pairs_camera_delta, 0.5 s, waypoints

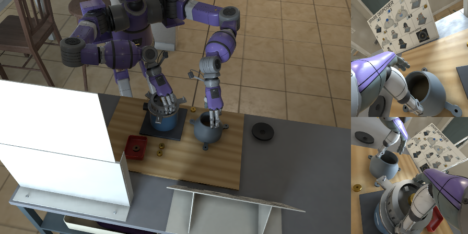R -45 -68 1367, -1 64 77, 54 65 -54, 96, tips 15 -14 121, 21 107 122, 4 106 125, -12 103 122. L 149 -5 1348, -1 65 76, -23 -74 63, 96, tips 15 11 123, 24 -104 124, 6 -105 125, -10 -41 66. Base. Camera 1148, 1 -65 -76

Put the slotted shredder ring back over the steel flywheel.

R: position x=+0 y=+0 z=+0 rotation rx=+0.2 ry=-0.1 rz=+0.0 grip=-4 thumb thumb_x=-1 thumb_y=+2 thumb_z=+1 index index_x=+0 index_y=-2 index_z=+1 middle middle_x=+0 middle_y=-2 middle_z=+0 ring ring_x=+0 ring_y=+0 ring_z=+0 | L: position x=+0 y=+4 z=+4 rotation rx=-0.1 ry=+0.4 rz=+0.2 thumb thumb_x=+0 thumb_y=+1 thumb_z=+0 index index_x=-1 index_y=-1 index_z=+0 middle middle_x=+0 middle_y=+0 middle_z=+0 ring ring_x=+0 ring_y=+0 ring_z=-1 | base forward=+0 left=+0 turn_left=+0.0
